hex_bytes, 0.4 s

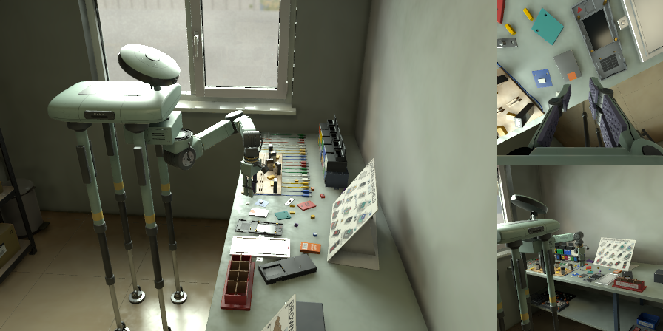R 13 906 1529, 0 100 -1, -58 -1 -81, 31. Base. Camera 1809, 0 46 89, 100 0 0

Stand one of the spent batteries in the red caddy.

56E2DE7F47EE801A68BDD800800800
